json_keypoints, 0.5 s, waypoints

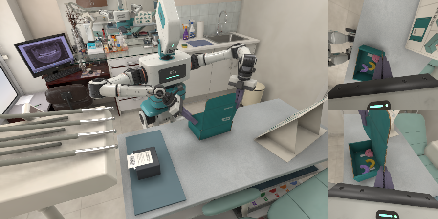R 483 -61 140, 41 58 -70, 82 -57 1, 2. L 519 199 170, 4 -8 -100, 93 36 1, 2. Base. Camera 1064 -528 742, -73 36 -58, 47 88 -4
{"right": {"points": [434.6, -131.5, 224.7, 474.3, -55.1, 140.4, 492.6, -67.7, 140.5]}, "left": {"points": [514.6, 209.3, 289.3, 529.4, 203.2, 169.9, 509.0, 195.2, 169.8]}, "base": [0.0, 0.0, 0.000]}

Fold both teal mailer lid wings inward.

{"right": {"points": [415.0, -75.6, 227.2, 490.1, -35.2, 142.2, 497.4, -54.0, 142.1]}, "left": {"points": [520.3, 190.2, 292.1, 534.8, 192.8, 172.5, 523.3, 176.0, 172.5]}}
